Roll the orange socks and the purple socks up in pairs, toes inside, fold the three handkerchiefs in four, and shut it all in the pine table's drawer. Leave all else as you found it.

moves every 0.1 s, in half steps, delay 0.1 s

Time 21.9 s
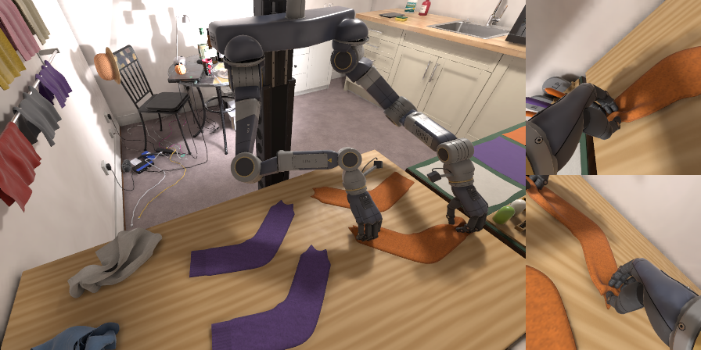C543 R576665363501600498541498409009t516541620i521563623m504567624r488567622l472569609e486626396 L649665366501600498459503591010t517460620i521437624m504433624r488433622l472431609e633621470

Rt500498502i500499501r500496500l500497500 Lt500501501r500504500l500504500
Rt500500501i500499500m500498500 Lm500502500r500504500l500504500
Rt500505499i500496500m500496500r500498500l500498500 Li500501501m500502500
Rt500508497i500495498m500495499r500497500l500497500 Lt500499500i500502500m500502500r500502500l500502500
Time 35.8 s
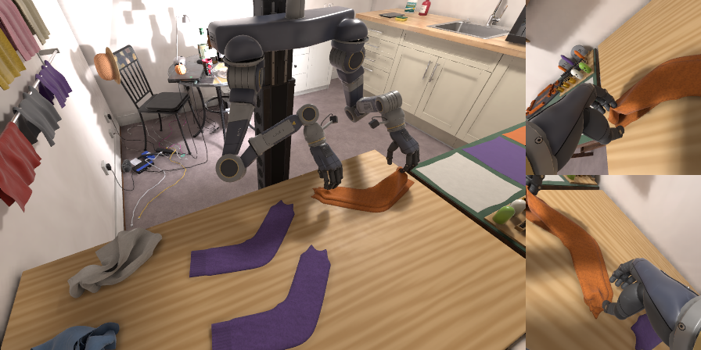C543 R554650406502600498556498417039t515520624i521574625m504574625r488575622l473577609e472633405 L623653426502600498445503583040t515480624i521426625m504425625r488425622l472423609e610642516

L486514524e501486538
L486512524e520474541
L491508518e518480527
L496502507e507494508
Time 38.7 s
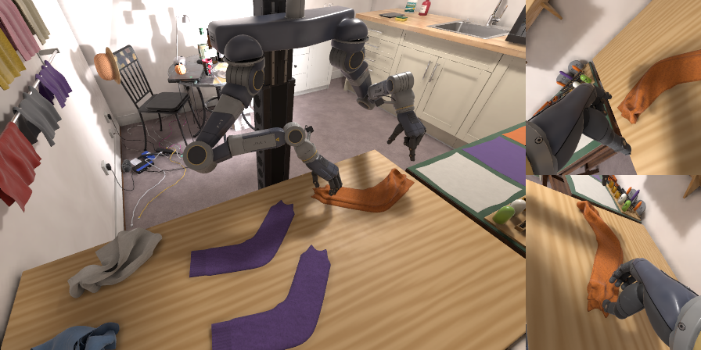C543 R552658405504600498593495464036t515522624i521572625m504572625r488573622l473575609e449619402 L627639433501600499467502594070t515512623i515397625m506457574r490460566l478461560e625630524

R499514502t500499500 L531480500502530501500
R501516503t500499500 L533482501500530500500
R500516500500500500500 L535484502500530500500
R500516500 L538486501500530500500e528468498
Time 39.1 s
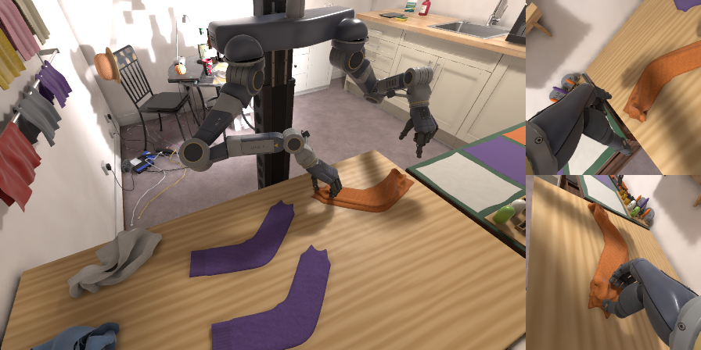C543 R553661404505600499596495473035t515522624i521572625m504572625r488573622l473575609e447617402 L634635432500600500490501599070t515512623i515397625m506457574r490460566l478461560e631624525

R502516501 L538488499500528500500
R502510501 L525490499500520500500
hold
hold
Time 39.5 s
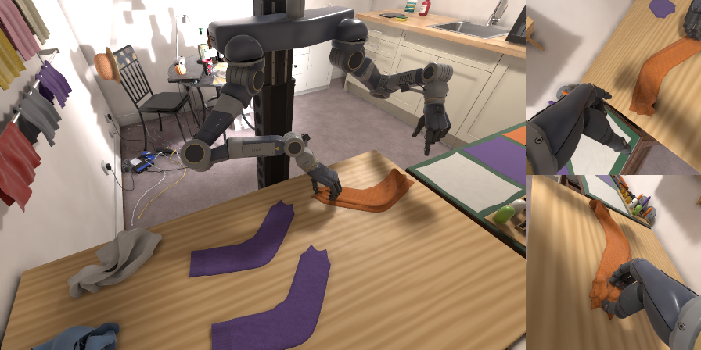C543 R553664404505600499596495473036t515521624i521572625m504572625r488573622l473575609e447618402 L641633432500600500510500600070t515512623i515397625m506457574r490460566l478461560e636618524

hold
Rm501501500
Rt500503500i500499500m501499500r500498500l500498500
R500504500t500504499r500495500l500494500
R503502499t501508499i500498500m500498500
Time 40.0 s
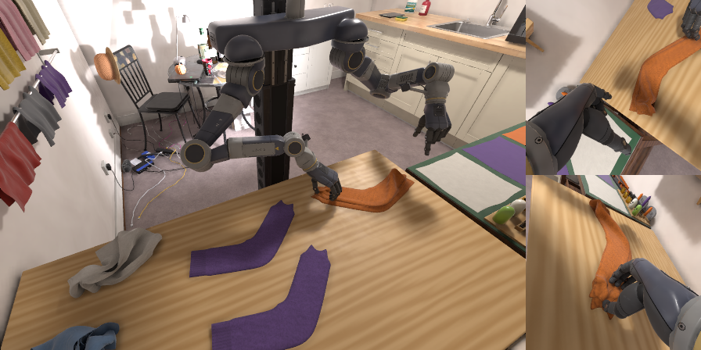C543 R553664404505600499596495473035t515521624i521571625m504572625r488572622l473574609e447618402 L641633432500600500510500599070t515512623i515397625m506457574r490460566l478461560e636618524

R504502500t501512497i500495499m500497499r500496500l500496500
R504502500t501510498l500498500
R504500500t500507499i500496500m500497500r500498500l500498500
R504500500r500498500l500498500 L499498502
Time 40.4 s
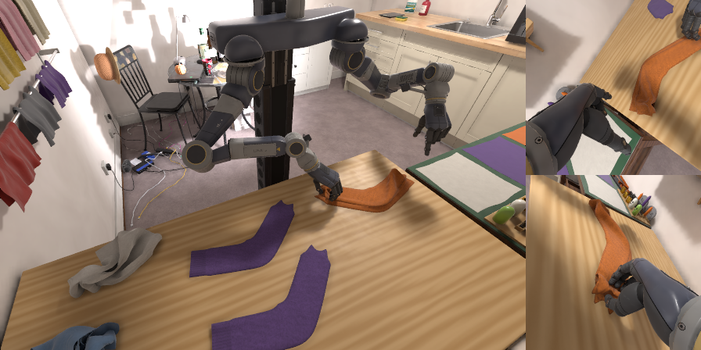C543 R554664404505600499596495473020t516532622i521567624m504568624r488567622l473569609e448619402 L641633432500600500510500599070t515512623i515397625m506457574r490460566l478461560e636618524

R503500499t500503500i500497500m500498500r500497500l500497500
R503500499t500504499i500497499m500498500r500497500l500497500
Rm500498500r500497500l500497500
R502500501i500498500m500498500
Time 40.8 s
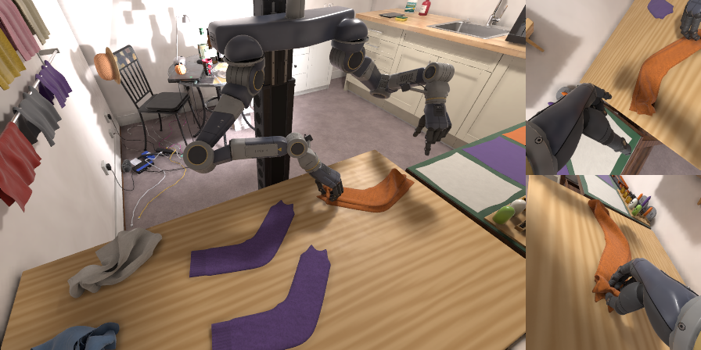C543 R555664404505600499596495473013t516536622i521563624m504565624r488564622l472566609e449619401 L641633432500600500510500599070t515512623i515397625m506457574r490460566l478461560e636618524

R502500501t500502500r500498500l500498500
R502500501i500498500
Rt500502500m500499500r500498500l500498500
Rt500503500i500498500
Rm500498500
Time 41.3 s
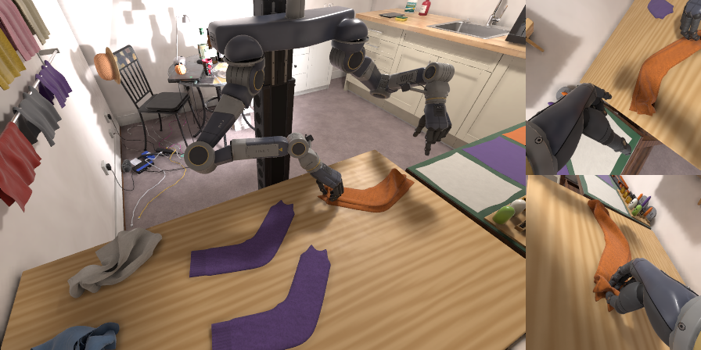C543 R556664403505600499596495473008t516538622i521561624m504563624r488561622l472563609e450619401 L641633432500600500510500599070t515512623i515397625m506457574r490460566l478461560e636618524

R500500500r500499500l500499500
Rt500503499i500498500m500498500r500498500l500498500
R500500500i500497500m500498500
Rt500503499r500498500l500498500
Rt500503499m500498500
R500500500t500504499l500499500
Ri500498499m500498500r500499500l500499500
hold
Rt500504499i500497499m500498500r500498500l500499500
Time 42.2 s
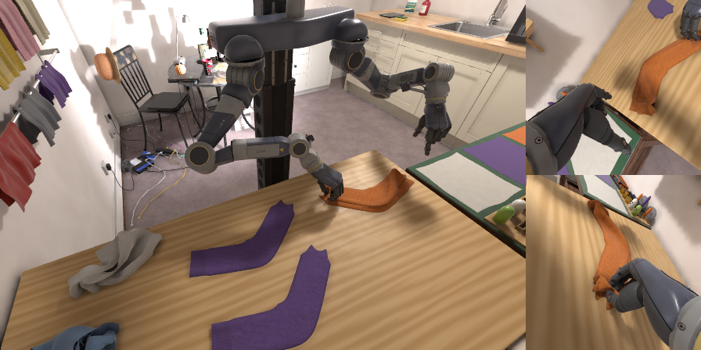C543 R556664403505600499596495473004t516540622i521559624m504560625r488557622l472559609e451619401 L641633432500600500510500599070t515512623i515397625m506457574r490460566l478461560e636618524

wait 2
R500490500503500513500l500499500e526482470
R503480499506500523500m500498499
R507476499507500526500
R509476500507500526500t500505498
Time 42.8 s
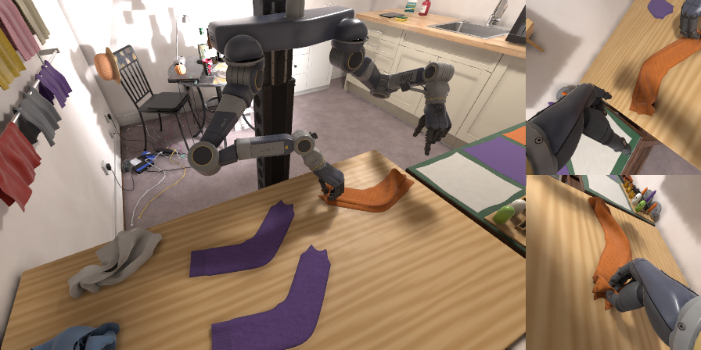C543 R556662403496600501596504473003t516540622i521558624m504559625r488556622l472558609e456616395 L641632432500600500510500600070t515512623i515397625m506457574r490460566l478461560e636618524

R509478500507500526500t500505499
R509482500507500526500
R510484498507500526500
R513486497506500528500i499496499m500498500r500499500l500499500
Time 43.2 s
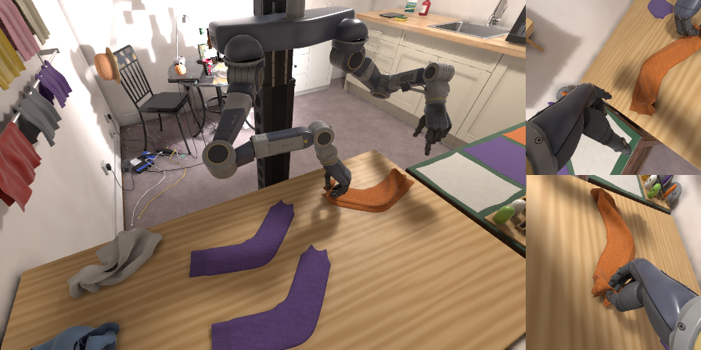C543 R558658403477597507593524474003t516541623i521559624m504559624r488556622l472558609e469610386 L641633432500600500510500599070t515512623i515397625m506457574r490460566l478461560e636618524

R513488495506500528500t500505498
R515490496507500526500
R515490496507500526500i500496499m500498499
R517492497506500528500t500506498
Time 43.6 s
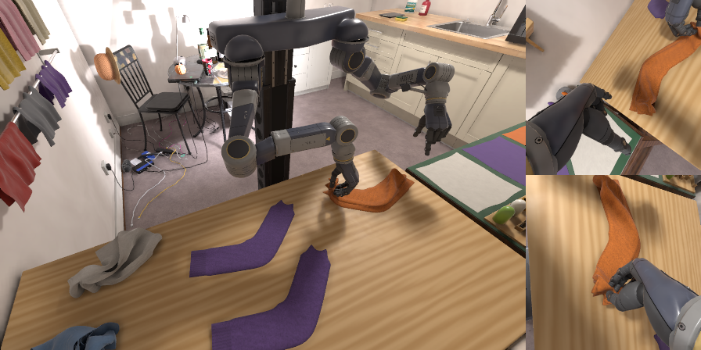C543 R560655402457589512586545476003t516540623i521558624m504558625r488555622l472557609e484604382 L642633432500600500510500599070t515512623i515397625m506457574r490460566l478461560e636618524

R518496495506500528500r500499500
R515498496507500526500i500496499
R515500496506500523500m500498500
R515502496505500521500
